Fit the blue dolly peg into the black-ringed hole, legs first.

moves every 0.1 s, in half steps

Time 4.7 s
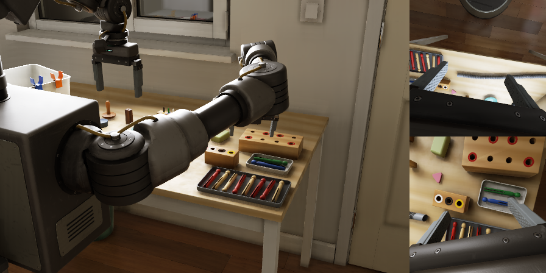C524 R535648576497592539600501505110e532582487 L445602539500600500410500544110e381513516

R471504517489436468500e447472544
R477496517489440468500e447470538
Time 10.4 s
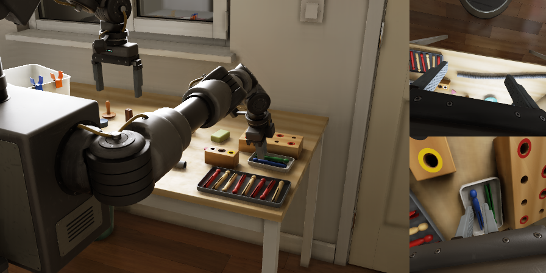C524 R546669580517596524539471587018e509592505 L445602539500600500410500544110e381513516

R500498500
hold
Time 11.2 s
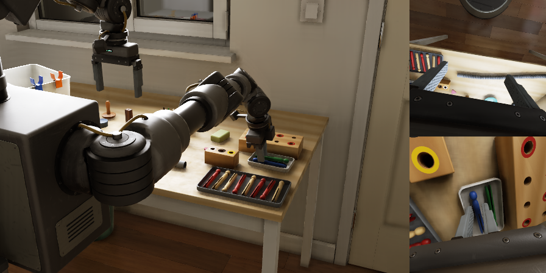C524 R546672580517596524539471587018e507596506 L445602539500600500410500544110e381513516

R500518502
R500512502
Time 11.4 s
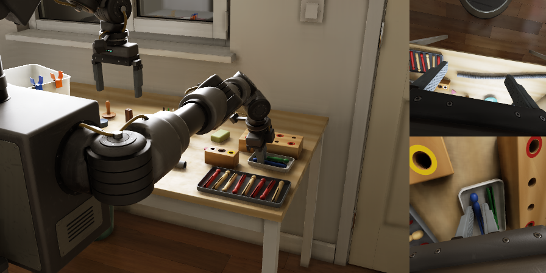C524 R546674581517596524539471587018e506597506 L445602539500600500410500544110e381513516

hold
hold
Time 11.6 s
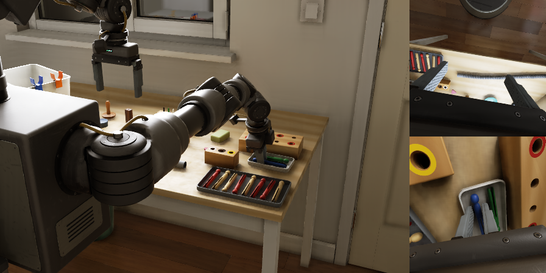C524 R546675581517596524539471587018e505599506 L445602539500600500410500544110e381513516

R502500500
R502500500500500500482
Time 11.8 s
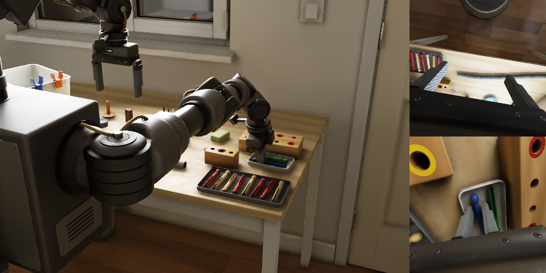C524 R546675581517596524539471587018e505599506 L445602539500600500410500544110e381513516

hold
hold
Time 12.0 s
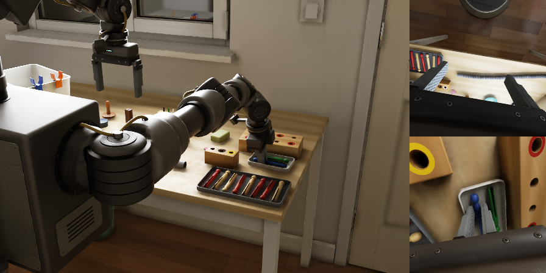C524 R546675581517596524539471587012e505599506 L445602539500600500410500544110e381513516

hold
hold
hold
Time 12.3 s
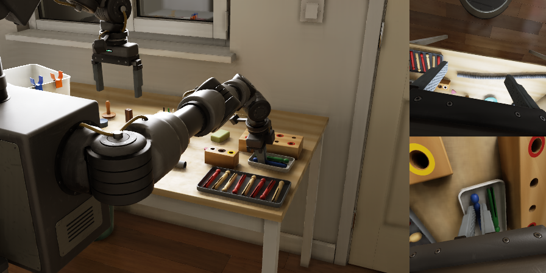C524 R546675581517596524539471587011e505599506 L445602539500600500410500544110e381513516

R498462496506502508500
R494422496514504514500
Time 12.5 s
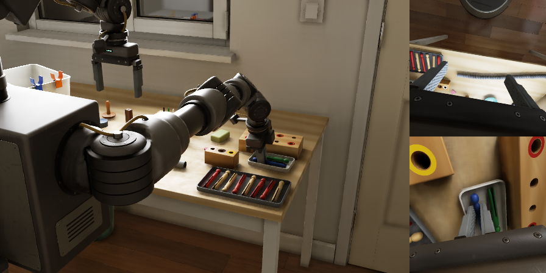C524 R546673581515595526540470587011e508596505 L445602539500600500410500544110e381513516

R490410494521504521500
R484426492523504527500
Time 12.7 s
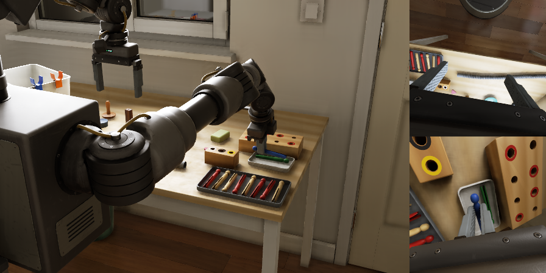C524 R545663580509594532544467584011e518586499 L445602539500600500410500544110e381513516

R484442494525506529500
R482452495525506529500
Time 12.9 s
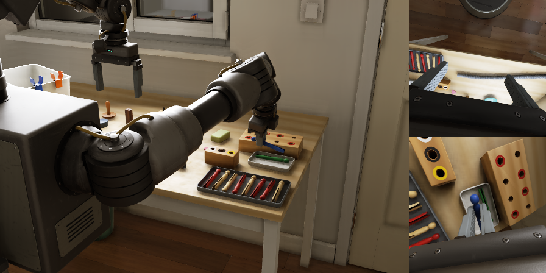C524 R543656580501591540549465580011e527582492 L445602538500600500410500544110e381513516

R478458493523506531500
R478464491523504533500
